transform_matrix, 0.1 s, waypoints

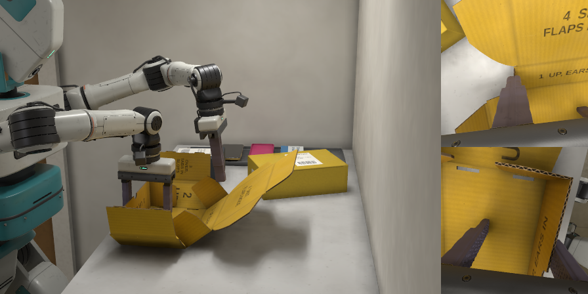R 436 -7 816, -3 0 -100, -99 -13 3, 84. L 568 158 896, 12 2 -99, 14 -99 0, 0. Base. Camera 1047 -1263 1411, -31 91 -28, 95 32 -1
right matrix: 0.130 -0.991 -0.028 0.436 -0.991 -0.130 -0.003 -0.007 -0.001 0.028 -1.000 0.816; gripper: 0.084
left matrix: 0.983 0.140 0.120 0.568 0.139 -0.990 0.017 0.158 0.121 0.000 -0.993 0.896; gripper: 0.000
base: 0.000 0.000 0.000

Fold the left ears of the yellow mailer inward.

right matrix: 0.129 -0.990 -0.056 0.435 -0.992 -0.128 -0.010 -0.008 0.002 0.057 -0.998 0.806; gripper: 0.085
left matrix: 0.988 0.135 0.077 0.541 0.135 -0.991 0.009 0.155 0.078 0.001 -0.997 0.895
